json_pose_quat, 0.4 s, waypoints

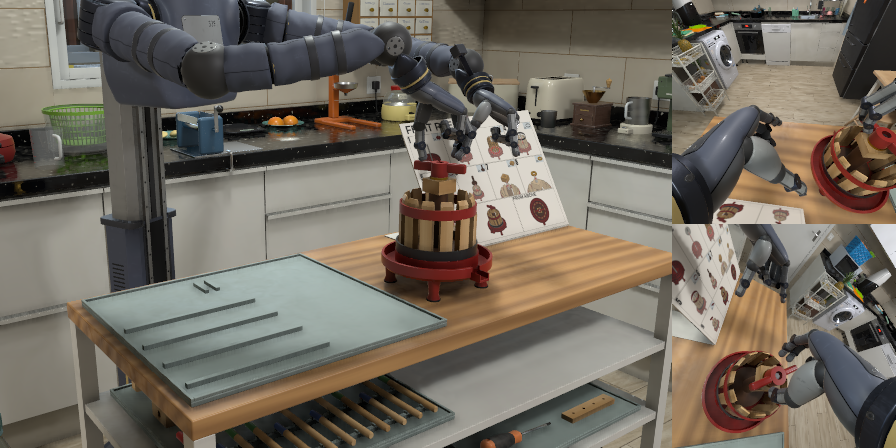R 695 -36 252, 0 0 -100, 70 72 0, 51, tips 15 14 125, 24 80 125, 6 80 126, -10 40 66, -21 39 60. L 728 138 237, 0 -57 -82, -100 0 0, 70, tips 15 12 123, 15 -103 125, 6 -44 74, -10 -40 66, -21 -39 59. Base. Camera 1230 -1312 499, -49 83 -27, 86 51 0
{"right": {"position": [0.695, -0.036, 0.252], "rotation": [0.002, 0.376, 0.926, 0.000], "gripper": 0.051, "thumb": [0.015, 0.014, 0.125], "index": [0.024, 0.080, 0.125], "middle": [0.006, 0.080, 0.126], "ring": [-0.010, 0.040, 0.066], "little": [-0.021, 0.039, 0.060]}, "left": {"position": [0.728, 0.138, 0.237], "rotation": [0.212, 0.675, -0.674, 0.212], "gripper": 0.070, "thumb": [0.015, 0.012, 0.123], "index": [0.015, -0.103, 0.125], "middle": [0.006, -0.044, 0.074], "ring": [-0.010, -0.040, 0.066], "little": [-0.021, -0.039, 0.059]}, "base": [0.000, 0.000, 0.000]}

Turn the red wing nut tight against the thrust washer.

{"right": {"position": [0.694, -0.037, 0.236], "rotation": [0.002, 0.374, 0.928, 0.000], "index": [0.025, 0.080, 0.125], "middle": [0.005, 0.081, 0.125]}, "left": {"index": [0.015, -0.105, 0.124], "middle": [0.006, -0.044, 0.073], "little": [-0.022, -0.039, 0.058]}}
